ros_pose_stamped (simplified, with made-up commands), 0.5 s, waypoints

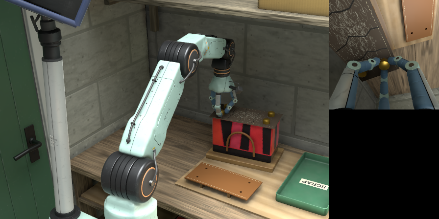R 617 71 203, -1 0 -100, -68 73 1, 21, tips 0 -19 146, 17 8 146, -16 9 146. Base. Camera -788 -693 990, 73 53 -44, 57 -82 -5
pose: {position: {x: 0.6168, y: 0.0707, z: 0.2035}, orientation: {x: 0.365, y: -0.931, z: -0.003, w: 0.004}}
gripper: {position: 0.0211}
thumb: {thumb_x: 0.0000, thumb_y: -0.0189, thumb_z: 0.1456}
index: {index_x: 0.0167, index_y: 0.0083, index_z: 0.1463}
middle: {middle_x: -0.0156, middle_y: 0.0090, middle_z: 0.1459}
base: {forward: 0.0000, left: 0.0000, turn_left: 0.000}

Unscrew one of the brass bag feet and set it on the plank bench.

pose: {position: {x: 0.6167, y: 0.0707, z: 0.2071}, orientation: {x: 0.677, y: -0.736, z: -0.004, w: 0.001}}
gripper: {position: 0.0060}
thumb: {thumb_x: 0.0000, thumb_y: -0.0088, thumb_z: 0.1414}
index: {index_x: 0.0044, index_y: 0.0005, index_z: 0.1399}
middle: {middle_x: -0.0036, middle_y: 0.0021, middle_z: 0.1399}
